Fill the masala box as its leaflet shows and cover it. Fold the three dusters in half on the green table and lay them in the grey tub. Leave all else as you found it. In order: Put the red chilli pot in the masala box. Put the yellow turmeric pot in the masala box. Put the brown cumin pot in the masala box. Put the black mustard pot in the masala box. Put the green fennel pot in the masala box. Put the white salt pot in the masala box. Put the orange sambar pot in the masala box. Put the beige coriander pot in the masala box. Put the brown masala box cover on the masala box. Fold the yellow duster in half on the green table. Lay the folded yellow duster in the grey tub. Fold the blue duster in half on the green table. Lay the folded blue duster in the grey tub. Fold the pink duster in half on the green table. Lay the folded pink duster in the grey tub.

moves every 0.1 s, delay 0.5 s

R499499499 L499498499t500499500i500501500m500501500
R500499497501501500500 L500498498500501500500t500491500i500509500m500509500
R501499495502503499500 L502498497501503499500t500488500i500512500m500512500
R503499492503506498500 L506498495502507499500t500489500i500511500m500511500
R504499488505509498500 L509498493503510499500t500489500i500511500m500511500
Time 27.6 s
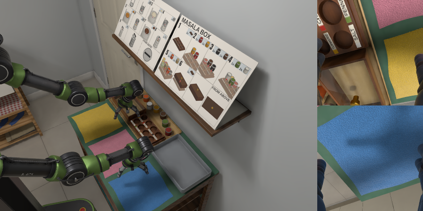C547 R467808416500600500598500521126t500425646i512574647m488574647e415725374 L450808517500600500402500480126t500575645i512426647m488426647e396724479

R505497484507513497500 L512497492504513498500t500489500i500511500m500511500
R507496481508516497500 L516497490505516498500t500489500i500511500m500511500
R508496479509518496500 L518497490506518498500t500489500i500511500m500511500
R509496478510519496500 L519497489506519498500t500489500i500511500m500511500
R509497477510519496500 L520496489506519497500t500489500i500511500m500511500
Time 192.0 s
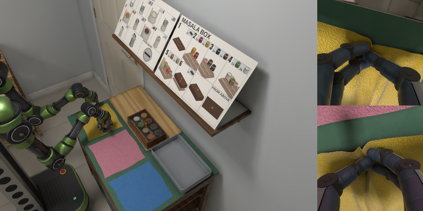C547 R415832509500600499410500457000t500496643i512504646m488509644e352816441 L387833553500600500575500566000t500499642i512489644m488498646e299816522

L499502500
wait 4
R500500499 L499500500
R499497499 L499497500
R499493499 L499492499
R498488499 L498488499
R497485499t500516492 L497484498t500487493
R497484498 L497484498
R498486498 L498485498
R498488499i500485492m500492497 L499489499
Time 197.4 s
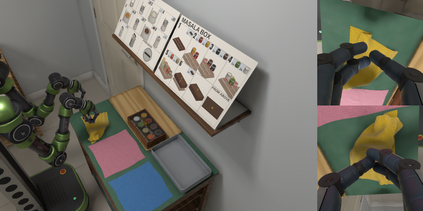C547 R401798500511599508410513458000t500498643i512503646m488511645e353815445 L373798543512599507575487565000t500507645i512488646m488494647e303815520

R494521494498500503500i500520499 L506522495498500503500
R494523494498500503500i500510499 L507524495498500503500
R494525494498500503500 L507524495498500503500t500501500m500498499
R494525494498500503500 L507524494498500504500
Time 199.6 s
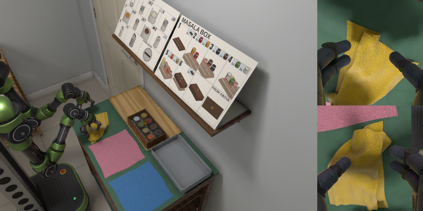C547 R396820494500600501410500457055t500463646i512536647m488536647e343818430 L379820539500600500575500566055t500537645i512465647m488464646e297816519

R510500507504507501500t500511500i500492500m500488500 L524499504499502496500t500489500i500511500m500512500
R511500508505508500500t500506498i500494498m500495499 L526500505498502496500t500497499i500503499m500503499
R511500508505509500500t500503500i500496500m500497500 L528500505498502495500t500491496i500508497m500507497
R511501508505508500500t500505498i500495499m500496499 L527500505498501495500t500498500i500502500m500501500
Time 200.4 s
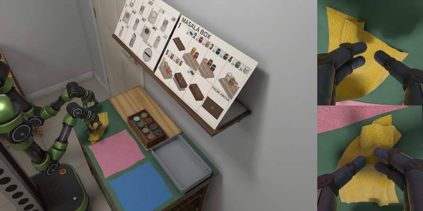C547 R401820497499600505406501466009t500487645i512513646m488513646e345818433 L389820541504600498577498564011t500515645i512487646m488486646e303815520

R510503507505508500500 L527502505499502495500t500509504i500494503m500494503
R509507506504507500500t500499500 L525506505498502495500t500504502m500497502
R508512506504506500500 L520512504i500497501
R506516505 L514517503499501497500
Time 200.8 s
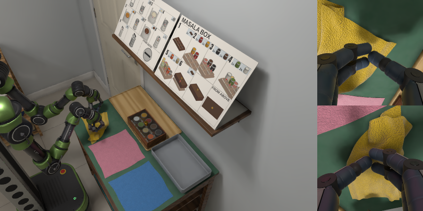C547 R404821500499600510403501474000t500493644i512508645m488509645e347817435 L398820543509600496577496563000t500504641i512495643m488494643e308813522

R503519503 L508519501
R501518501 L503519500
R500517500500501500500 L500516500
R499513499 L499513500
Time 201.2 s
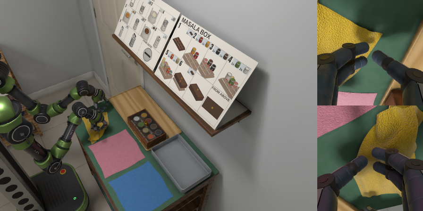C547 R408822503499599514401502483006t500488646i512511647m488511647e348817436 L407822544513599494578494562005t500512645i512490646m488489646e312812523

R499510500 L499510500
hold
hold
hold
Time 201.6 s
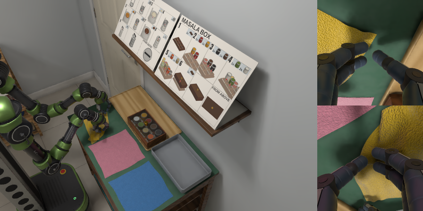C547 R409828504500599516401502486006t500488645i512511647m488511647e347817434 L410828545515599493579493561006t500512646i512489646m488489647e312812523

hold
hold
hold
hold
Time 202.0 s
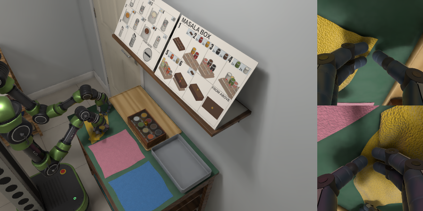C547 R409831504500599516401502486006t500488645i512511647m488511647e345818433 L410831545515599493579492561006t500512646i512489646m488489647e310812523

R500500499
R500501499501500500500 L499501499
R500502499
R499502500
R499502500 L500500500
R499502501 L500500500
R500502501 L500500501
R502502502500499500500 L500501502
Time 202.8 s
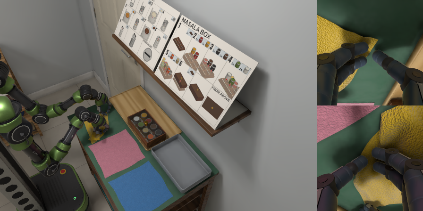C547 R409831504500599516401502486006t500488645i512511647m488511647e345818432 L410831545515599493579492561006t500512646i512489646m488489647e310812523

R504501504 L499501503500499500500
R506501507500497499500 L499501505
R509501509501496499500 L499501507500498500500
R511500511501495499500 L499501509499497500500
R513500512501495499500 L499501511
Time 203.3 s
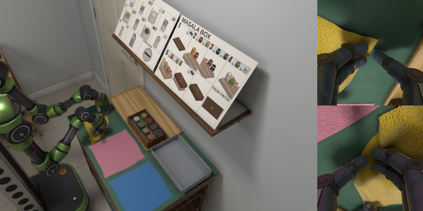C547 R409832504499599516401502486006t500488645i512511646m488511647e345818432 L410831545515599493579492561006t500512646i512489646m488489647e310812523

R514499513500495499500 L499502512499497501500
R514499514500495498500 L499502512500497501500
R515499514500495498500 L499502512500497500500
R515499514500494498500i500498500 L498502512500497500500i500501501
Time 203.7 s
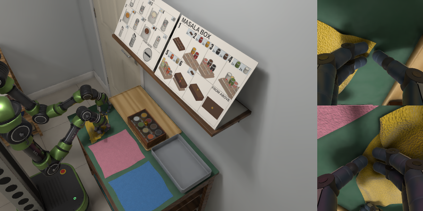C547 R411832506499599517401502483006t500488645i512512646m488511647e346817434 L410832546515599493578492562006t500512646i512489646m488489647e310812523

R515499514501494499500 L498502513500497500500
R514499514501494499500 L498502513500497500500
R514499514500495499500i500498500 L498502514500497500500
R514500514500495499500 L498503514500497500500
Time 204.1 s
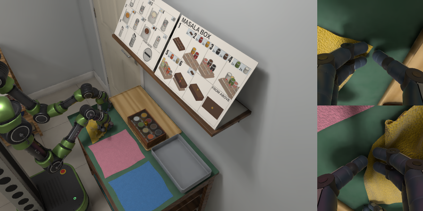C547 R415832510499599516402503478006t500488645i512512647m488511647e349817437 L410832550515599493576493565006t500512646i512488646m488489647e311812524

R514500513500495499500i500499499 L498503514i500502500
R514500513500495499500i500500499 L498502514500497500500
R514500514500494498500 L498502514
R514500514500494498500 L498502514500497500500i500503500
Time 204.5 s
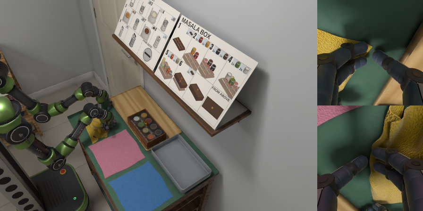C547 R420831514499599517404504472006t500488645i512511647m488511647e353816441 L410832553515599493574494567006t500512646i512488647m488489647e311812525

R514500514501494498500 L498502513500497500500
R514500513501495499500 L498502513
R514500513500495499500 L498503514500497501500i500503499
R513500513500495499500 L498502513i500503499
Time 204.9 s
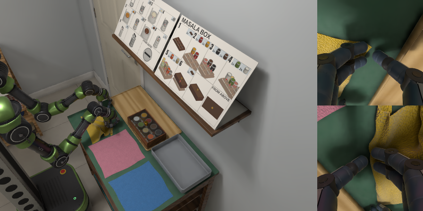C547 R424832518499599516406505467006t500488645i512510646m488511647e356815444 L409832557515599493571494570007t500512646i512488647m488489647e312811527

R512500512500495499500m500499499 L498502512500498500500
R510500510500496499500 L499501509500498500500
R507500507i500499500m500499500 L499501507
R505500505501498499500
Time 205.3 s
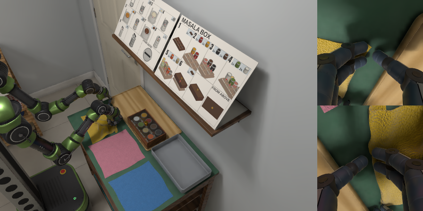C547 R429832522499599517408506461006t500488645i512511646m488512647e360813448 L409832561515599493569494572006t500512646i512488647m488489647e312811528

Rm500500501 L499502503
Ri500498500 Li500500501
hold
R500500500500500500500
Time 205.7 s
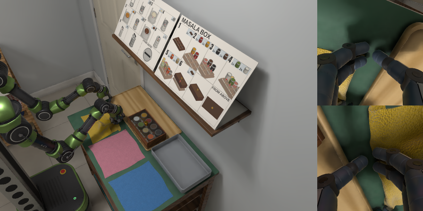C547 R433832526499599516410507456006t500488645i512512646m488511646e363812451 L409832564515599493567495574005t500512646i512490646m488489647e313811529

Ri500497500 Li500499500
hold
R499498500t500491500i500506500m500508500 L499500500t500508500i500490500m500493500
R498495499499500500500t500483500i500517499m500517499 L498496500500501500500t500516500i500479501m500484500
R497489499498500500500t500477500i500528498m500523499 L496489498501502501500t500523500i500469500m500477500
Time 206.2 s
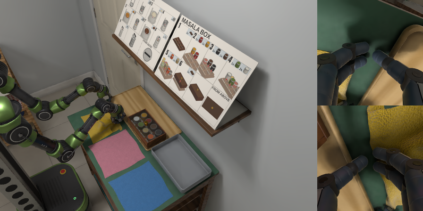C547 R434831527500599517411507455007t500488645i512512647m488511647e364811451 L409832565515599493567495574005t500512646i512490646m488489647e313811529

R495482497497501500500i500527499 L495482496501503502500t500518500i500468499
R492477495497501500500t500487500i500512500m500511500 L492477493502504503500t500517500i500483499
R489475491496501501500i500501500 L489474489502504503500t500512499i500499500
R486477486495501501500t500498500 L483477483502504504500t500504500i500506501
R483483482495501501500 L478482477501504504500t500499500i500506501
R482489479495501501500t500501500 L475488473501503504500t500497501
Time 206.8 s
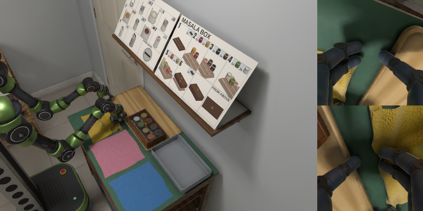C547 R433831527499599516411506455033t500475645i512525646m488524646e364811452 L408831565514599493568496574031t500523645i512474647m488476647e313811529

R481493477496501501500 L474492471501503504500i500502500
R482495477496501500500 L474494470501502504500
R481496477496500500500 L474496470501503504500t500499500
R482496478496500501500 L475496472501502503500
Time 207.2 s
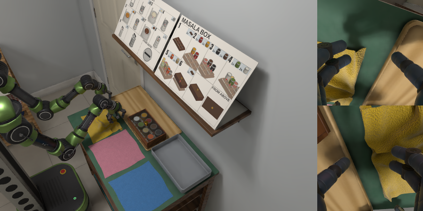C547 R431823525499599512410504456057t500462645i512537646m488535646e365810453 L405824563511599495571496571060t500540645i512461646m488465647e314810529

R484496480497500501500 L477497475501502503500
R486497483 L481497479
R490498487498500500500 L485498484501501502500
R493499491 L490498488
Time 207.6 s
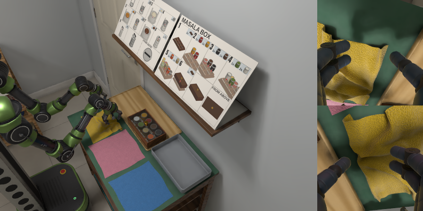C547 R425821518499600508410502457056t500463645i512536646m488535646e362812451 L398821554506600496573498568056t500537646i512464646m488465647e311812526

R496499495 L494499493500501501500
L497499497
hold
hold
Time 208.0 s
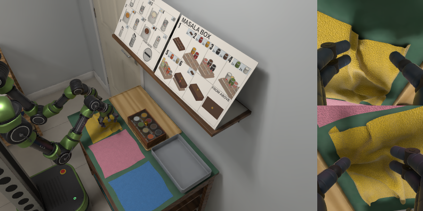C547 R420819511498600504410500457056t500463645i512536646m488535646e359813448 L390820546503600497574499567055t500537646i512464646m488465647e306814522

R498502499 L500502498500502500500t500496500i500504501m500505500
R498506497499501499500 L501506497501504501500t500495500i500505501
R497512495498501499500 L502511495502508501500t500499500i500501500m500501500
R497516494 L504515493502510501500t500494499i500505499m500505499
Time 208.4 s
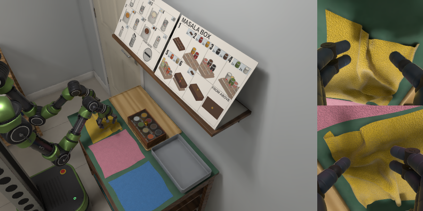C547 R419819509498600503410500457056t500463645i512536646m488535646e358814447 L388820543502600497575500566055t500537646i512464646m488465647e304814521

R497520494498500499500 L504518493502510501500t500498500i500502500m500501500
R497521495498500499500 L503520494502508501500i500502500m500501500
R498520496 L501519496t500501500
R498517497 L500517497
R499513499 L500513499
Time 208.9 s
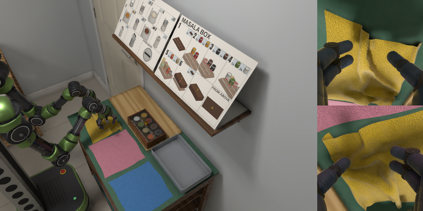C547 R419821509499600502409500458056t500463645i512536646m488535646e357814446 L389821542501600498577500563048t500533646i512468647m488468647e304815521

R499510499 L499510499
L499506500
hold
hold
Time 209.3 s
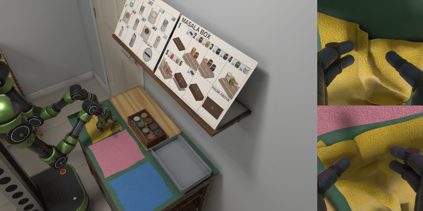C547 R418827507500600500409500458056t500463645i512536646m488535646e354815443 L390827541500600500583500556045t500531646i512470647m488470647e301815520

R499500500
hold
hold
hold
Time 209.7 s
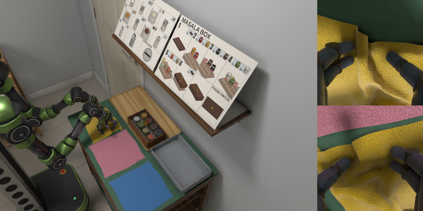C547 R418831507500600500409500458056t500463645i512536646m488535646e353816441 L390831540500600500583500555045t500532645i512470647m488470647e300816520

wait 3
R499500499 L499501499
R499501499
R499502499 L499502499
hold
L500501500
hold
hold
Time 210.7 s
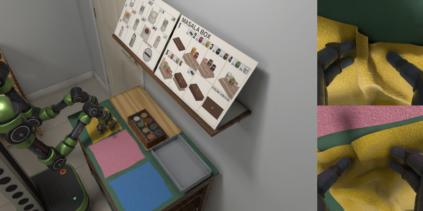C547 R418831507500600500409500458056t500463645i512536646m488535646e353816441 L390831540500600500583500555045t500532645i512470647m488470647e299816520

hold
Rt500496500i500504500m500505500 L499500500t500504500i500496500m500496500
R499500500t500490500i500509500m500510500 Lt500512500i500487500m500488500
Rt500491500 L498500500500499500500t500520500i500479500m500480500
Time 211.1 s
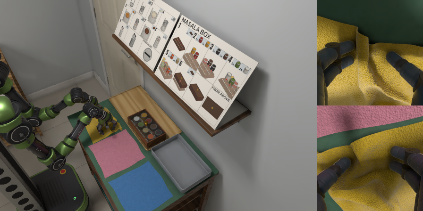C547 R418832507500600500409500458056t500463645i512536646m488535646e353816441 L390832540500600500583500555045t500532645i512470647m488470647e299816520

R498501499 L497501501t500525500i500470499m500471499
R497500499m500503500 L497501501500498500500t500524500i500466497m500466497
R497500499 L496500501500498500500i500470496m500469496
R497500499 L497500501500498500500t500510499i500482496m500481496
R498501499m500502500 L497500501500498500500t500506499i500501500m500501500
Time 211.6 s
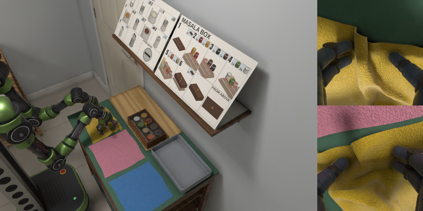C547 R418832507500600500409500458067t500457645i512541646m488541647e353816441 L390832540500600500583500555058t500539646i512464647m488464647e299816520

R498501499 L498500502500498500500t500501500i500506503m500506503
R497501498m500503500 L497500501500497500500t500495501i500509504m500509504
L497500501t500489502i500510503m500509503
R497501498 L497501501500497500500t500487502i500510503m500510503
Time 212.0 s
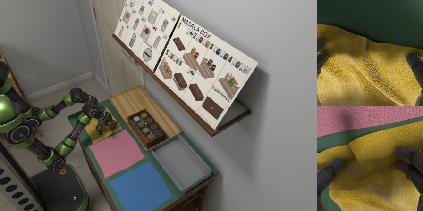C547 R417832506500600500409500458074t500454645i512545646m488544646e352816440 L389832541500600500582500557120t500564646i512427645m488427645e299816520

R497501498m500504500 L497501501i500508502
R497501498i500501501m500505501 L497501501500498500500t500495501i500505501m500505501
R497501499 L497501501500498500500t500499500i500503500m500503500
R497502499 L497501501500498500500t500501500i500501500m500501500
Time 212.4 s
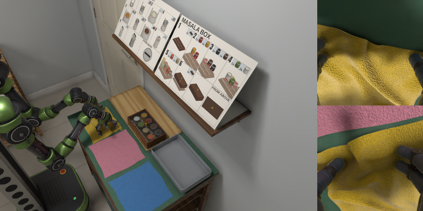C547 R417832506500600500409500458074t500454645i512545646m488544646e352816440 L389833541500600500581500559117t500565646i512431647m488431647e298816520

R496502499i500502500m500505500 L497500502500497500500t500502499m500500499
R496502498 L497500502i500500499m500499499
R496502498i500503500m500506500 L497501502500497500500t500502499i500499499
R496502498 L497501501
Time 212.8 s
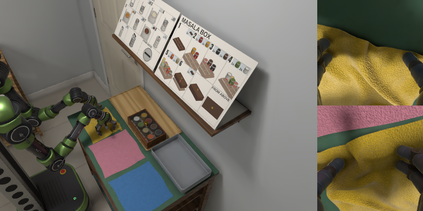C547 R416832506500600500409500458074t500454645i512544646m488544647e352816440 L388832542500600500579500561103t500557647i512437648m488437648e298816520

R496501498i500504500 L497500501500498500500
R496502498 L497500501500498500500
R496502498i500505500 L497500501500498500500
Rm500505500 L497500501501498500500
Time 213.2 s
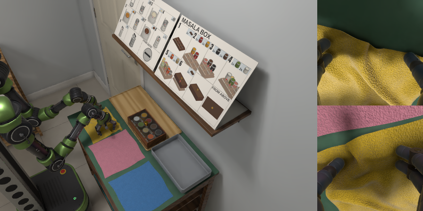C547 R416832506500600500409500458073t500453645i512544647m488544647e351816439 L387832542500600500578500563105t500559646i512437647m488437647e298816520

R496501498 L497501501501498500500
R496501498 L497501501500498500500
R496502498 L497500501500498500500
Rm500505500 L497500501500498500500
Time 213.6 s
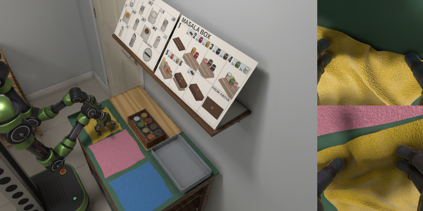C547 R415832506500600500409500458075t500453645i512545647m488545647e351816439 L387833542500600500576500565107t500560646i512437647m488436647e297816520

hold
Ri500502500 Lt500507500i500497500m500498500
Ri500501500
Lm500498499
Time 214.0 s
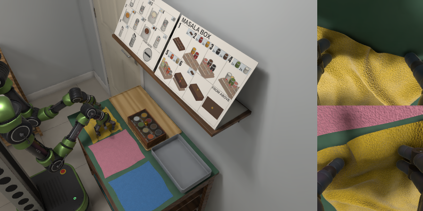C547 R415832505500600500409500458076t500453645i512547647m488546647e351817439 L386833543500600500575500566106t500560646i512437647m488436647e297816520

Li500498499m500498499
R498501499t500505500i500497500m500498500 Lt500496500i500502500m500502500
R498499499t500512500i500488500m500489500 L499497499t500489500i500511500m500512500
R498496499t500509500i500494500m500494500 L499494500t500489500i500512500
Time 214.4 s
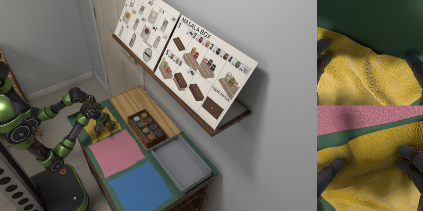C547 R415832505500600500409500458076t500453645i512546647m488546647e350817438 L386833543500600500574500568111t500564646i512436647m488435647e297816520

R499493499t500517498i500487499m500486499 L500492500t500489500i500512500m500512500
R499490499t500523494i500481497m500481497 L500490500t500489500i500511500m500512500
R500490500t500522495i500481497m500481497 L500490499t500489500i500512500m500512500
R500490500t500493502i500502501m500502501 L501490499t500489500i500512500m500512500
L501493499t500489500i500512500m500512500
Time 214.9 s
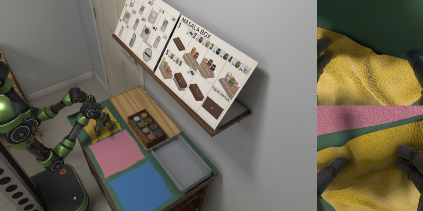C547 R414832505500600500409499458070t500457645i512544647m488544647e350817438 L386833543500600500574500567108t500562646i512437647m488437647e297816520

Lt500498500i500501500m500501500
Lt500493499i500506500m500506500
Rm500502500 Lt500495500i500505500
Rt500499500 Li500505500
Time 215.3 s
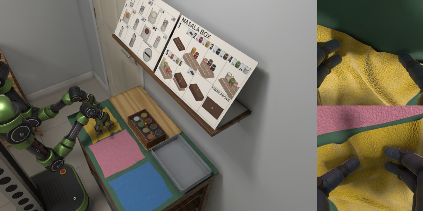C547 R414830505500600500409500458027t500480641i512525644m488525644e351816439 L386830543500600500574500567079t500549646i512452647m488453647e298816520

Lt500494499i500505499m500505499
Lt500499500i500501500m500501500
R500500500500499500500 L501500499500501500500
R501499499 L504500499500502500500
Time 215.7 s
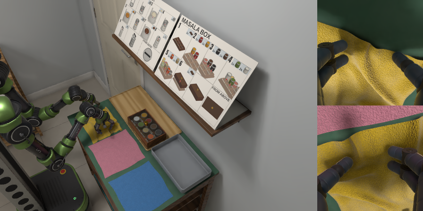C547 R414829505500600500409500458050t500466645i512533647m488533647e351816440 L386828543500600500574500567063t500541646i512460647m488461647e299816520

R502499499500497501500 L508499498499504501500
R503499499499497501500 L510499498499505501500
R504499499499496502500 L511499498499506502500
R504500500499496502500 L511500497499506501500
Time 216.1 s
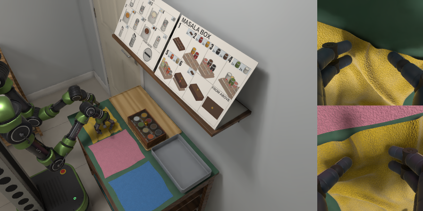C547 R414829505500600500409500458051t500465645i512534647m488534647e351816440 L386828543500600500574500567050t500534645i512466646m488467646e299816520

R504502500 L511502497499505501500
R503504500500497501500 L509505498499504501500
R502506499 L506506498
R501507499 L503507499500502500500
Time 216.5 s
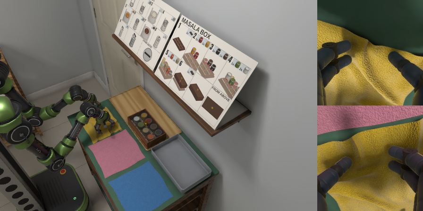C547 R415829505499600499410499456051t500465645i512534647m488534647e352816440 L388828543499600499576501565052t500535646i512466647m488466647e301815520

R500506499 L500506500
R499505499 L499505500
hold
R499501500
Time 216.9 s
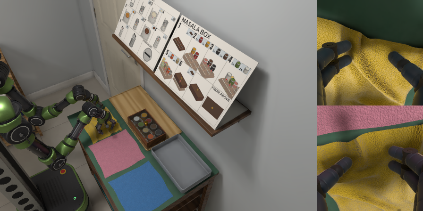C547 R416829505497600498412497452051t500465645i512534647m488534647e353816441 L392829542497600498580503560052t500535646i512466647m488466647e304814521

hold
hold
hold
hold
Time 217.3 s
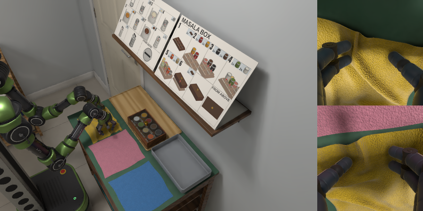C547 R417831505497600499413497451051t500465645i512534647m488534647e353816440 L393831542497600498581503559052t500535646i512466647m488466647e304815521

R499501500 L499501499
R499502499500499499500 L499502499
R499504499 L499503499
R499504499 L499503500
R499505499
hold
R499504500
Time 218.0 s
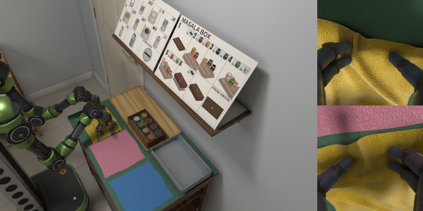C547 R417832505497600499413497451051t500465645i512534647m488534647e353816440 L393832542497600498581503559052t500535646i512466647m488466647e304815521

hold
Rt500499501
R499503499
Rt500498501
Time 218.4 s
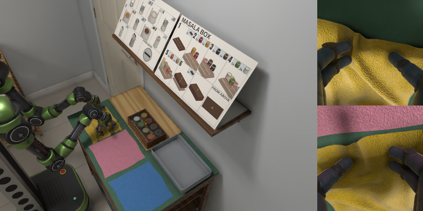C547 R417832505499600499413498451051t500465645i512534647m488534647e352816439 L392832542498600499581502559052t500535645i512466647m488466647e303815521

Lt500501500
Rt500501500i500498500m500498500 Lt500499500i500502500m500502500
Rt500505500i500495500m500495500 Lt500495500i500505500m500505500
hold
Ri500495500m500495500 L499502499i500505500m500505500
Rt500499500i500495500m500495500 Lt500495500i500505500m500505500
Rt500499500i500495500m500495500 Lt500495500i500505500m500505500
R498503499i500495500m500495500 L498503499i500505500m500505500
Ri500495500m500495500 Lt500495500i500505500m500505500
